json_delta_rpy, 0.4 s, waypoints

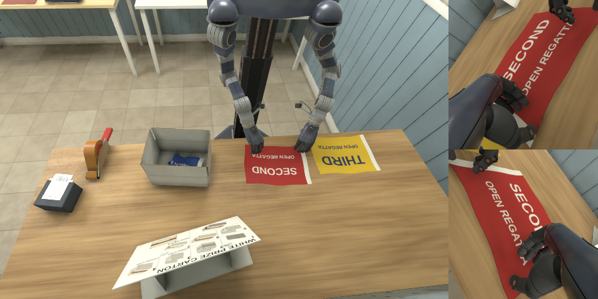R 379 -47 831, 0 0 -100, 84 54 0, 32, tips 15 22 125, 21 69 125, 4 69 125, -13 70 122, -28 72 109. L 379 183 832, 0 0 -100, -85 53 0, 31, tips 15 -24 124, 21 -70 125, 4 -69 125, -12 -69 122, -28 -72 109. Base. Camera 979 -261 1745, -54 5 -84, 5 100 3

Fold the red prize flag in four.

{"right": {"position": {"x": 1.4, "y": 29.8, "z": 36.5}, "rotation": {"roll": 0.0, "pitch": 0.3, "yaw": 24.5}, "grip": 0.33, "thumb": {"thumb_x": -0.2, "thumb_y": 1.4, "thumb_z": 0.0}, "index": {"index_x": 0.0, "index_y": 0.8, "index_z": 0.0}, "middle": {"middle_x": 0.0, "middle_y": 0.8, "middle_z": 0.0}, "ring": {"ring_x": 0.0, "ring_y": 0.8, "ring_z": 0.0}, "little": {"little_x": 0.0, "little_y": 0.8, "little_z": 0.0}}, "left": {"position": {"x": 85.6, "y": -34.9, "z": 42.2}, "rotation": {"roll": 0.0, "pitch": -0.2, "yaw": -27.4}, "grip": 0.33, "thumb": {"thumb_x": 0.4, "thumb_y": 0.9, "thumb_z": 0.5}, "index": {"index_x": 0.0, "index_y": 0.1, "index_z": 0.0}, "middle": {"middle_x": 0.0, "middle_y": -0.8, "middle_z": 0.0}, "ring": {"ring_x": 0.0, "ring_y": -0.8, "ring_z": 0.0}, "little": {"little_x": 0.0, "little_y": -0.8, "little_z": 0.0}}, "base": {"forward": 0.0, "left": -0.1, "turn_left": 0.0}}
